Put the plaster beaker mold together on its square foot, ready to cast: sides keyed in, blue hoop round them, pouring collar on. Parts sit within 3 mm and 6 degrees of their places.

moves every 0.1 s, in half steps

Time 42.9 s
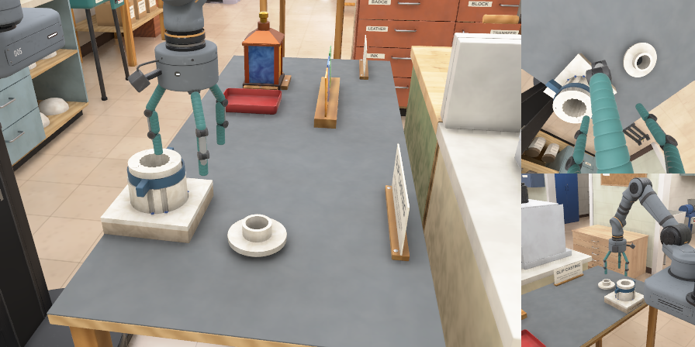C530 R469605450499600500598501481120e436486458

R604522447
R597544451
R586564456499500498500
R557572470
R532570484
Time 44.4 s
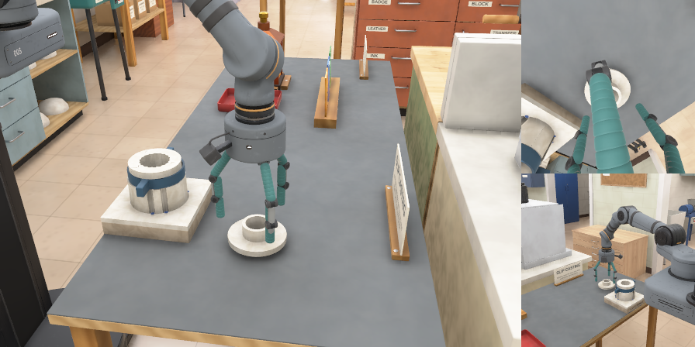C530 R497631436500600500598500481120e454520452

R500520500
R500506500
R500500500500500500460
R500500500500500500465
hold
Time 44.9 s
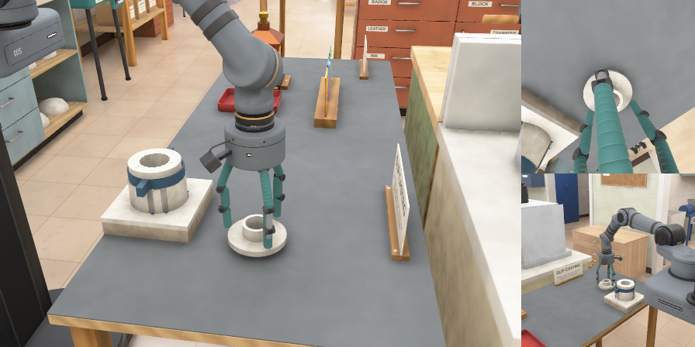C530 R497634436500600499598500481091e455522452

hold
hold
hold
hold
R500500500500500500472
hold
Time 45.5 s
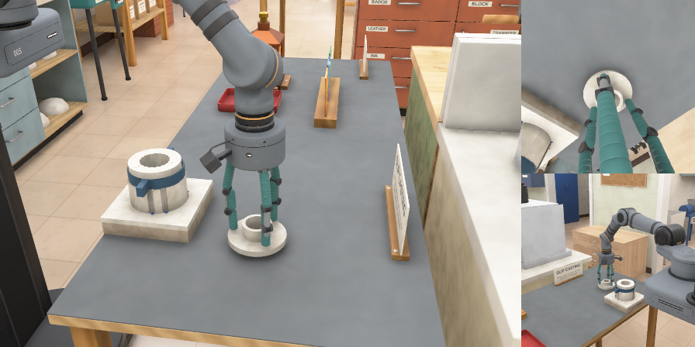C530 R497634436500600499598500481073e455522452

hold
hold
hold
hold
R500500500
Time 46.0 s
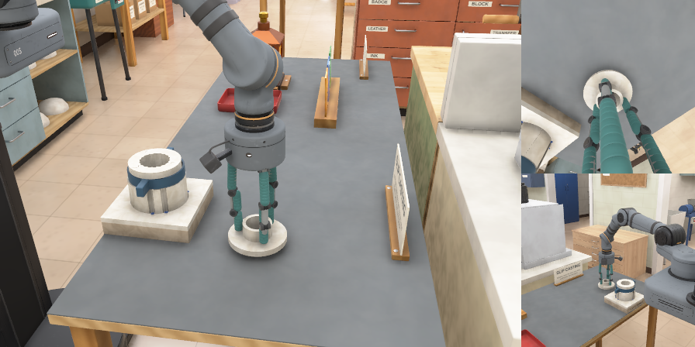C530 R497634436500600499598500481053e454522452

hold
R500494500
R500482500
R498458501
R493432504
R480410510
